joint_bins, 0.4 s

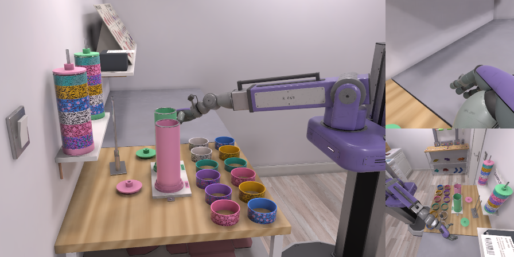R joints 33 79 50 20 -23 38, 678 -323 84, 68 28 -68, 38 -92 0, 93, tips 15 -7 122, 21 101 120, 4 102 123, -13 103 119, -28 100 99. Torso joints 593. Base. Camera 772 1141 611, -13 -93 -34, -99 14 0

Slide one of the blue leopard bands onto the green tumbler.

128 128 127 129 128 127 255 128 128 128 128 128 128 128 128 128 128 128 128 128 128 128 128 78 135 128
